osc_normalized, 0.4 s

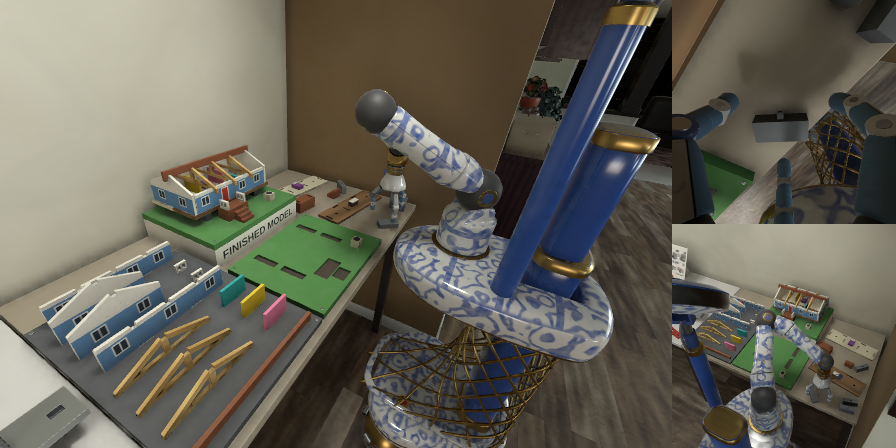R 332 -162 37, 0 0 -100, -99 -10 0, 104, tips 0 -60 147, 52 30 147, -52 30 147. Base. Camera 52 821 558, 39 -77 -51, -87 -48 7

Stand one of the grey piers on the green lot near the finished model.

[0.033, -0.013, -0.004, -0.001, 0.000, -0.814, -0.47, 0.000, 0.000, 0.000, 0.000, 0.000, 0.000, 0.000, 0.000, 0.000, 0.000, 0.000, 0.000]
